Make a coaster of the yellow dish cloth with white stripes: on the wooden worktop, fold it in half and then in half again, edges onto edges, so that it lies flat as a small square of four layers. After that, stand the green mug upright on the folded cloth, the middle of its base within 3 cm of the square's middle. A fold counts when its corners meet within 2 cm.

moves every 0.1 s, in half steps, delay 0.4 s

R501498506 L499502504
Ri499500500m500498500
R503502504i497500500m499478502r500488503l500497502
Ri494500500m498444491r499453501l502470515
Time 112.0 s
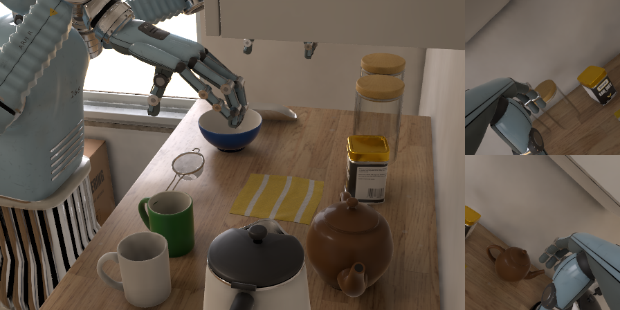C529 R480600459500600499597499474108t516523626i525655627m507655627r489656622l472656603e400600434 L519613562501600501403501526108t516477626i525345627m506345627r489344622l472344603e471602644

Ri493500500m500428471r500421477l507429508
Rm502441455r501426450l509414472
Ri497500500r502458453l504442448
Rr501488477l502478458
Rm500498495r501499496l500498480
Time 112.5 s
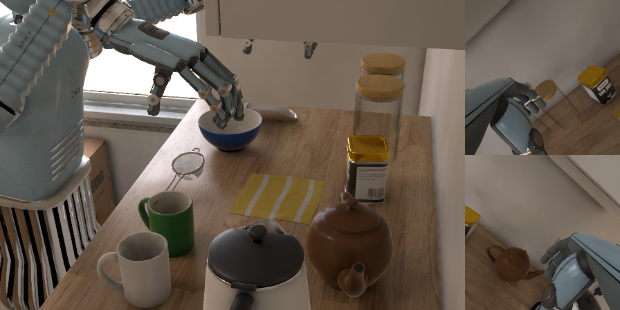C529 R480600459500600499597499474095t516523626i520655627m505613624r488623625l473636614e400600434 L519613562501600501403501526108t516477626i525345627m506345627r489344622l472344603e471601644

Rr501499497l501499493
Rl501501496
Rl501500498
R503502506500498502500r500500498l501500499
R506510513499492506500
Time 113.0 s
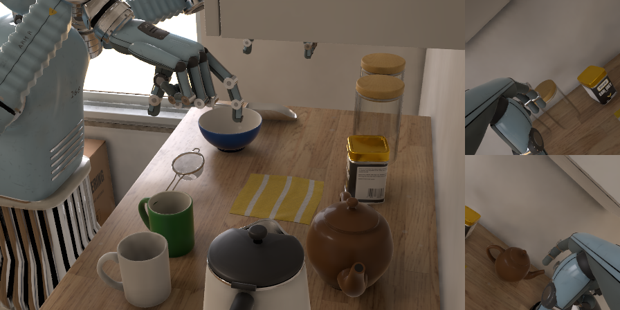C529 R480600459500600499597499474073t516523627i516655627m507569582r490564576l479561566e400600434 L519613562501600501403501526108t516477626i525345627m506345627r489344622l472344603e471601644

R511526523497480510500e479506495
R515540532496466517500e479504495
R516550542497454521500e481500497
R519558550497444523500e486494498
R520564554501436520500e488498498
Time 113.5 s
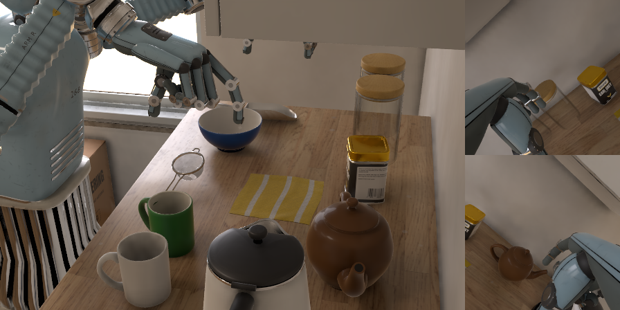C529 R481601460497600499598502479073t516523626i516655627m507569582r491563573l479561563e401600434 L519613562501600501403501526108t516477626i525345627m506345627r489344622l472344603e471601644

R520562556506434515500e492496499
R519558552512434510500e494498499
R523550545514438502500e496494501
R527546537517448494500e492494499
R530538526516458488500e494496499
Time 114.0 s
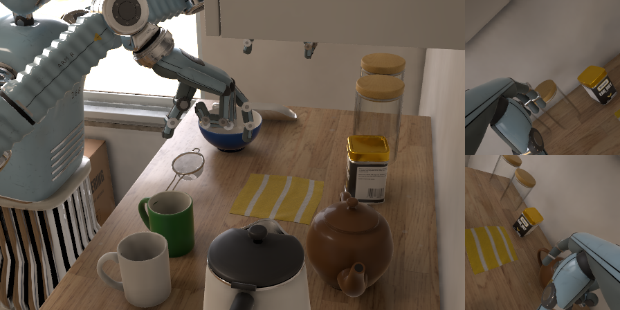C529 R485617472480598490593522529073t516523626i516655627m507569582r491563572l479561563e404599435 L519613562501600501403501525108t516477626i525345627m506345627r489344622l472344603e472602643

R531530516516466484500e494496499
R529526508514476484500e494496499
R529520502510484484500e490498497
R524514499506490485500e492498497
R514510500503494490500e487500496
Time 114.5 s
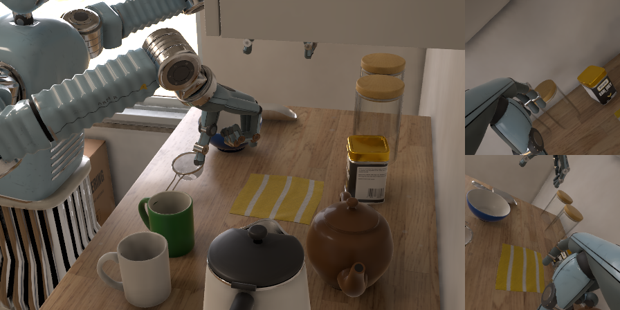C529 R493629482488599494566513574073t516523626i516655627m507569582r491563572l479561563e408597437 L519612562501600501403501526108t516477626i525345627m506345627r489344622l472344603e471601644

R504506501
hold
hold
hold
hold
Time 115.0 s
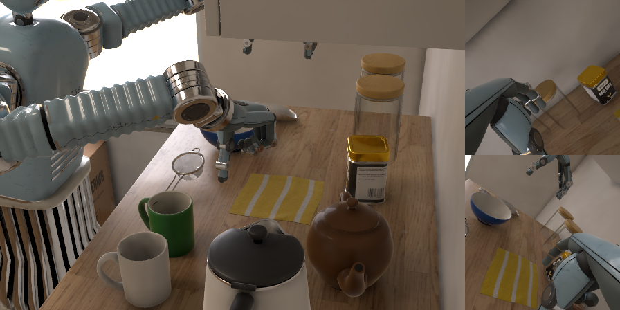C529 R499633481500600500557500582073t516523626i516655627m507569582r491563572l479561563e410596438 L519613562501600501403501526108t516477626i525345627m506345627r489344622l472344603e471602644

R501502506
R499502506
R499502506
hold
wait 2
R505512509500494500500t500508501i500488500
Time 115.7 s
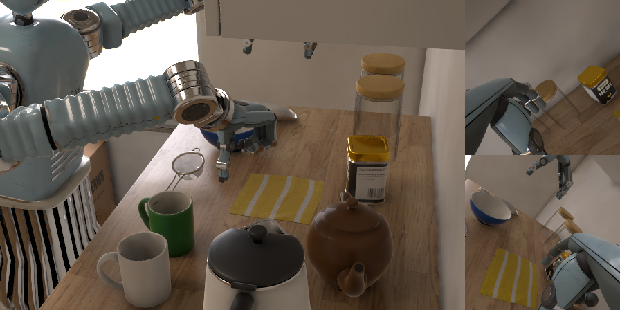C529 R499633482500600500558500582073t516523626i516655627m507569582r491563572l479561563e410596438 L519613562501600501403501526108t516477626i525345627m506345627r489344622l472344603e471601644

R512522516502488500500t500510502
R515526520502486500500t500511500i500488500
R515526520502486498500t500511500i500488500
R515526518502486498500t500511500i500488500
R515528518502486500500t500507500i500488500
R513530518500486500500i500488500
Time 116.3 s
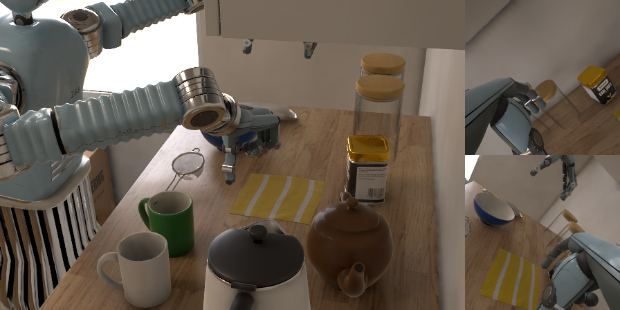C529 R501636484500600501553499585059t516531628i516644627m507569582r491563572l479561563e413597438 L519613562501600501403501526108t516477626i525345627m506345627r489344622l472344603e471601644

R512530516500484500500t500504498i500488500
R512528516502484498500t500508500i500488500
R510530515502486498500t500512500i500495500
R508530513500490500500t500512500i500495500
R508528511t500512499i500496500
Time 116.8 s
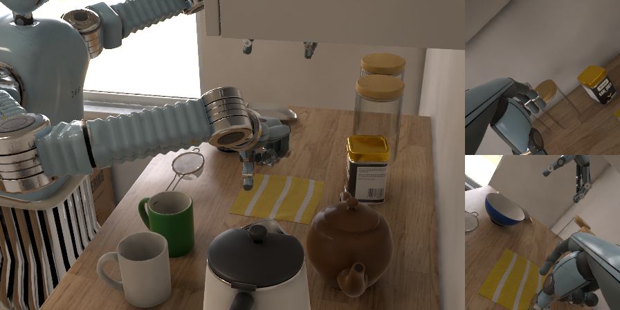C529 R505643488501600502541498591040t516542628i516627627m507569582r491563572l479561563e421603442 L519613562501600501403501526108t516477626i525345627m506345627r489344622l472344603e471601644

R506528511t499512499e500510498
R505528509t499502500i500497500m500499498r500500498l501500499
R505528509t499504499i500499500m500499500r500500499l501500500
R505530507t499501500i500498500m500499499
R503530508t499503500i500498500m501499496r499500497l500500498
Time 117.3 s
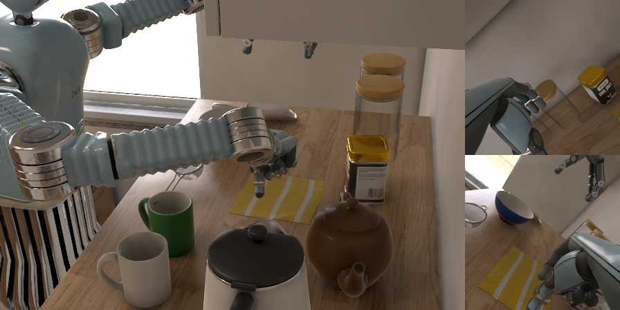C529 R508652491501600504531496595018t517558627i516614627m507570582r491563572l479561563e428609445 L519613562501600501403501526108t516477626i525345627m506345627r489344622l472344603e471601643

R503530508t499501500i500499500m500499500r499500500l500499500
R501530506t499502500i500499500m500499497r500500498l500500499
R501530506t499500500i500501500m500499500r500501501l501500501
R503528506t499501500i500499500m501499497r500501498l501500499
R503526504m501499496r500500497l501500497
